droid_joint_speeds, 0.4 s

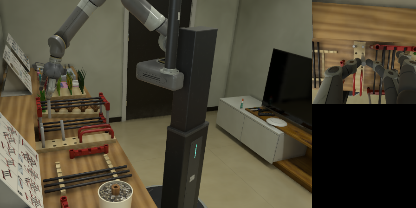R joints -55 43 -10 99 15 31 47, 474 476 298, 11 21 -97, 90 -44 0, 10, tips 0 -19 175, 30 98 175, 0 14 178, -30 97 176. Torso joints 948. Base. Camera -872 1225 846, 59 -72 -36, -75 -65 6

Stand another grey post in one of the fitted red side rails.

[0.30, 0.07, -0.02, -0.42, -0.18, 0.44, -0.30, 1.00, 0.000, 0.000, 0.000, 0.000, -0.006, 0.002, 0.000, 0.000, 0.000, 0.000, 0.000, 0.000, 0.000, 0.000, 0.000, 0.000]
